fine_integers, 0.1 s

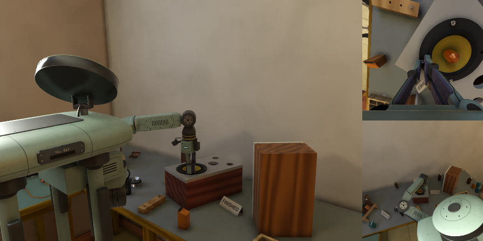R 670 9 173, 0 0 -100, 94 35 0, 7. Base. Camera -332 -899 701, 71 67 -21, 69 -73 -3
67035,940,17332,-17847,-25850,31,667,0,0,0

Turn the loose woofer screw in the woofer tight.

66825,910,17332,-21669,-22737,30,34,-6,-2,-1
